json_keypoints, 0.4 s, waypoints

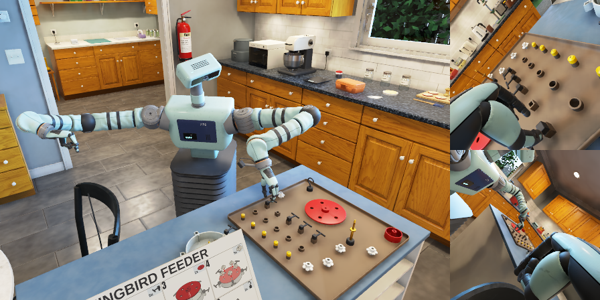R 480 -411 201, 0 43 -90, -1 90 43, 0, tips 18 37 67, 15 40 105, 5 37 63. L 480 363 55, 0 0 -100, -71 -70 0, 14, tips 13 -21 104, 13 -58 106, 5 -36 62. Base. Camera 1469 360 752, -88 -15 -45, -16 99 -1
{"right": {"points": [480.6, -461.7, 309.4, 480.2, -419.7, 196.6, 480.1, -401.6, 205.1], "thumb": [17.6, 36.9, 67.5], "index": [14.8, 40.2, 104.6], "middle": [4.9, 36.6, 62.9]}, "left": {"points": [479.8, 362.9, 174.7, 467.8, 351.3, 54.7, 492.1, 375.1, 54.7], "thumb": [12.8, -20.6, 104.5], "index": [12.7, -58.2, 105.6], "middle": [5.4, -36.3, 62.1]}, "base": [0.0, 0.0, 0.000]}

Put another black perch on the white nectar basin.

{"right": {"points": [480.7, -461.4, 309.4, 480.4, -419.4, 196.6, 480.2, -401.3, 205.1], "thumb": [18.2, 37.2, 67.2], "index": [14.8, 40.0, 104.5], "middle": [4.9, 36.6, 62.8]}, "left": {"points": [479.8, 362.4, 154.6, 467.8, 350.7, 34.6, 492.0, 374.5, 34.6], "thumb": [12.9, -20.0, 104.5], "index": [12.6, -58.0, 105.5], "middle": [5.4, -36.6, 61.9]}}
